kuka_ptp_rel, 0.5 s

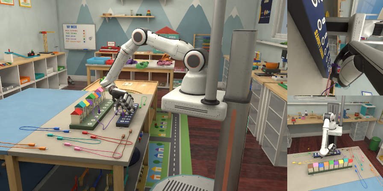R joints 2 66 80 -112 -125 -2, 446 127 812, -32 76 -56, -95 -28 16, 0, tips 25 52 154, 26 80 157, 9 64 89, -15 61 79, -31 59 72. Torso joints 576. Base. Camera -274 1303 1338, 43 -86 -28, -89 -45 2

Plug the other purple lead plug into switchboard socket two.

PTP_REL {A1 0.00, A2 -0.64, A3 0.40, A4 0.23, A5 -0.35, A6 0.31}
GRIP(0.1)
SET_thumb({thumb_x -0.5, thumb_y -4.6, thumb_z 1.7})
SET_index({index_x -1.0, index_y 4.6, index_z 2.2})
SET_middle({middle_x 0.0, middle_y 0.0, middle_z -1.1})
